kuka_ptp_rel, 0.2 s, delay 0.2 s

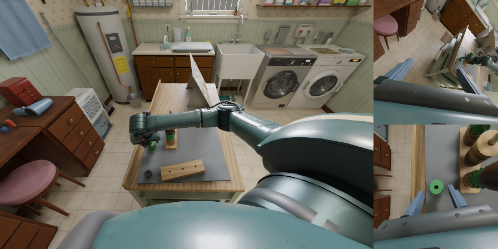R joints 62 26 -80 93 -139 86 85, 525 -107 73, 38 -13 -92, -32 -95 0, 60. L joints -14 55 58 123 -83 93 9, 355 414 347, 65 -41 -64, -23 -91 35, 110. Torso joints 480. Base. Head -32 44. Camera 99 -44 572, 61 -38 -70, -54 -84 0

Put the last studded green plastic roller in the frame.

R: PTP_REL {A1 -0.91, A2 -0.29, A3 -0.48, A4 -1.70, A5 -0.84, A6 -1.73, A7 -0.38}
